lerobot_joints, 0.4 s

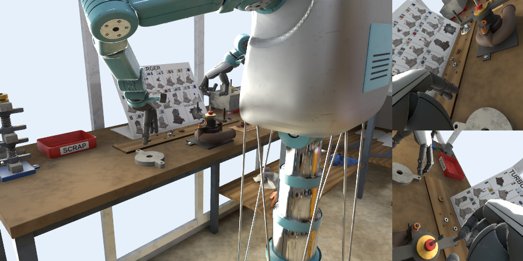R joints 24 17 -42 119 22 -85 13, 390 -32 170, 0 0 -100, 77 64 1, 15, tips 17 26 106, 17 68 108, 6 44 74. L joints 72 67 -110 106 70 -19 -2, 394 268 87, 0 0 -100, -66 75 0, 96, tips 15 12 123, 24 -106 124, 7 -106 125. Torso joints 455. Base. Camera -413 838 406, 69 -66 -30, -69 -72 0
{"right_j1.pos": 24.1, "right_j2.pos": 16.7, "right_j3.pos": -42.2, "right_j4.pos": 119.5, "right_j5.pos": 22.3, "right_j6.pos": -85.1, "right_j7.pos": 13.4, "right_grip.pos": 16, "right_thumb_x.pos": 17.0, "right_thumb_y.pos": 25.9, "right_thumb_z.pos": 106.2, "right_index_x.pos": 17.1, "right_index_y.pos": 68.4, "right_index_z.pos": 107.6, "right_middle_x.pos": 6.3, "right_middle_y.pos": 43.7, "right_middle_z.pos": 74.1, "left_j1.pos": 71.6, "left_j2.pos": 66.6, "left_j3.pos": -109.7, "left_j4.pos": 106.5, "left_j5.pos": 69.8, "left_j6.pos": -19.2, "left_j7.pos": -2.0, "left_grip.pos": 100, "left_thumb_x.pos": 14.9, "left_thumb_y.pos": 12.3, "left_thumb_z.pos": 122.7, "left_index_x.pos": 24.1, "left_index_y.pos": -106.1, "left_index_z.pos": 124.2, "left_middle_x.pos": 6.7, "left_middle_y.pos": -106.3, "left_middle_z.pos": 125.4, "t1.pos": 454.9, "forward.pos": 0.0, "left.pos": 0.0, "turn_left.pos": 0.0}

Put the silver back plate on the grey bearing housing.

{"right_j1.pos": 21.5, "right_j2.pos": 32.8, "right_j3.pos": -29.1, "right_j4.pos": 124.5, "right_j5.pos": 40.8, "right_j6.pos": -81.8, "right_j7.pos": 4.3, "right_grip.pos": 16, "right_thumb_x.pos": 16.9, "right_thumb_y.pos": 25.8, "right_thumb_z.pos": 106.2, "right_index_x.pos": 17.1, "right_index_y.pos": 68.4, "right_index_z.pos": 107.5, "right_middle_x.pos": 6.3, "right_middle_y.pos": 43.7, "right_middle_z.pos": 73.4, "left_j1.pos": 67.5, "left_j2.pos": 63.5, "left_j3.pos": -111.7, "left_j4.pos": 99.6, "left_j5.pos": 73.2, "left_j6.pos": -13.0, "left_j7.pos": -8.0, "left_grip.pos": 99, "left_thumb_x.pos": 15.0, "left_thumb_y.pos": 12.5, "left_thumb_z.pos": 122.7, "left_index_x.pos": 24.0, "left_index_y.pos": -106.1, "left_index_z.pos": 124.4, "left_middle_x.pos": 6.6, "left_middle_y.pos": -106.7, "left_middle_z.pos": 125.3, "t1.pos": 454.9, "forward.pos": -0.1, "left.pos": 0.0, "turn_left.pos": 0.0}
